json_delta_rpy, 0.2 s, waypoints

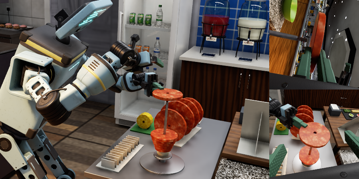R 538 -232 514, 40 81 -43, 90 -26 36, 110. L 593 -42 361, 56 -83 -1, 0 -1 100, 13. Base. Camera 641 -1656 869, -10 95 -30, 99 12 5

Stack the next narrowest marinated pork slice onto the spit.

{"right": {"position": {"x": -0.3, "y": 0.1, "z": -0.1}, "rotation": {"roll": 0.2, "pitch": -0.5, "yaw": 0.4}}, "left": {"position": {"x": 0.5, "y": 2.0, "z": -14.1}, "rotation": {"roll": -0.2, "pitch": -0.1, "yaw": 0.0}, "grip": 0.00}, "base": {"forward": 0.1, "left": 0.3, "turn_left": 0.0}}
